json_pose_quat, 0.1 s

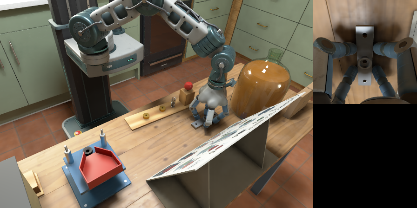R 597 164 758, 0 0 -100, 65 -76 0, 47, tips 0 -33 157, 34 0 158, 0 33 158, -33 0 158. Base. Camera 930 -387 1354, -57 49 -66, 62 78 5
{"arm": {"position": [0.597, 0.164, 0.758], "rotation": [0.002, 0.937, 0.349, 0.001], "gripper": 0.047, "thumb": [0.000, -0.033, 0.157], "index": [0.034, 0.000, 0.158], "middle": [0.000, 0.033, 0.158], "ring": [-0.033, 0.000, 0.158]}, "base": [0.000, 0.000, 0.000]}

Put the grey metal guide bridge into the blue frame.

{"arm": {"position": [0.596, 0.163, 0.756], "rotation": [0.002, 0.937, 0.349, -0.001], "gripper": 0.029, "thumb": [0.000, -0.029, 0.156], "index": [0.025, 0.000, 0.155], "middle": [0.000, 0.026, 0.155], "ring": [-0.026, 0.000, 0.155]}}
